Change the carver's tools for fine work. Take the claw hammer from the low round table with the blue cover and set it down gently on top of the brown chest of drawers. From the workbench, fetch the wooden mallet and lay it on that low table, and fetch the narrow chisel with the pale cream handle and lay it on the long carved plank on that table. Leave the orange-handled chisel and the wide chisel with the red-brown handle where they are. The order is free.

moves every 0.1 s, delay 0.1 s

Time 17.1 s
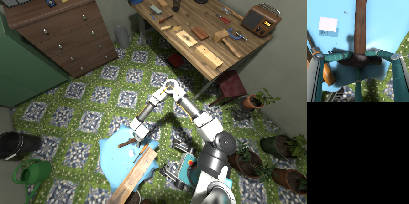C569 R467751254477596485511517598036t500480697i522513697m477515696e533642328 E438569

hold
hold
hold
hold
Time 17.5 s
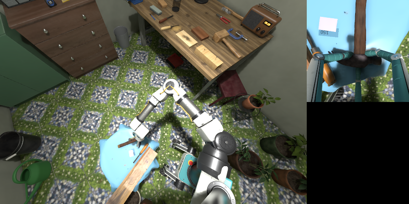C569 R467751254477596485511517598036t500480697i522513697m477515696e533642328 E438569

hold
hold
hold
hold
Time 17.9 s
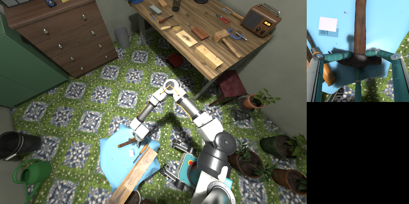C569 R467751254477596485511517598036t500480697i522513697m477515696e533642328 E438569

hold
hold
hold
R501495500
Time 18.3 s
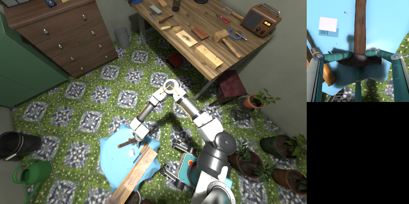C569 R467751254477596485511517598036t500480697i522513697m477515696e533642328 E438569

R501489500
R500477500
R500464499e508485506
R501450500e511478508
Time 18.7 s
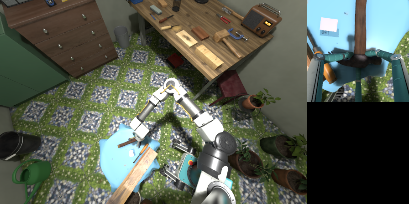C569 R467748254477596485511518598036t500481697i522514698m477516697e534640328 E438569

R503439503e515473509
R507433508500502501500e522468511
R511431513501505501500e528467513
R517436522501508501500
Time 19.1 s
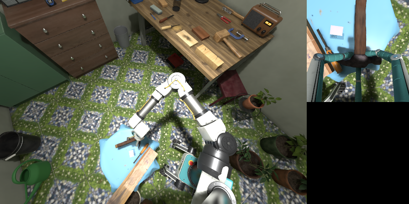C569 R469729256476596486512518598036t500481697i522514698m477516697e538630330 E438569

R521442529501510502500
R527449537501512502500
R531455542501513503500e563486519
R534463546502514503500e567496518
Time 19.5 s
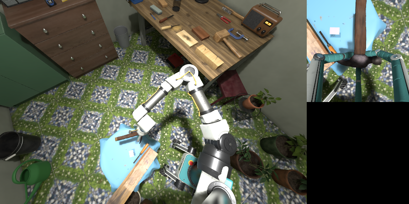C569 R475710266473596489522517596036t500481697i522514698m477516697e552620336 E438569

R536470549501515504500
R537474551501516504500
R537476552501517504500
R537476552501517505500
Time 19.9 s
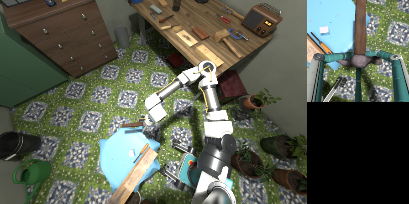C569 R486701283467594495538518591036t500481697i522514698m477516697e576619341 E438569

R537477552501517505500
R538477552501517505500
R538477552501517505500
R538477552501516506500
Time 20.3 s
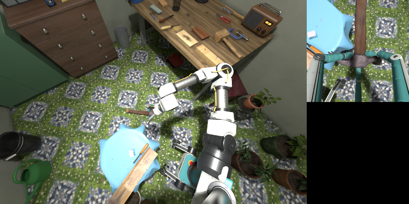C569 R498694301461592503554520582036t500481697i522514698m477516697e601623341 E438569

R538477551500516507500
R538477551500516507500
R537477552499516506500e556534474
R537477552500515506500e550530473
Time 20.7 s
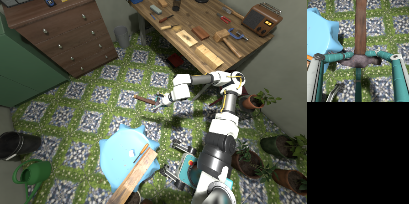C569 R509687319456589510566525571036t500481697i522515698m476516697e625634334 E438569

R537477552500514506500e543527473
R538477552500513506500e538524473
R537477552499513506500
R535477549499511506500
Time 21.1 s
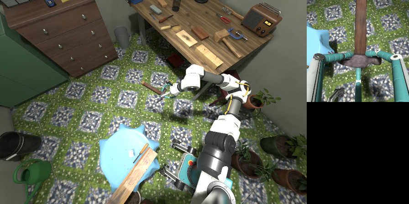C569 R521680337452586516575530559036t500481697i521515698m476516697e640644325 E438569

R531479543500509505500
R524484534500506504500
R517488524500505502500
R510491513i458472478m542474481
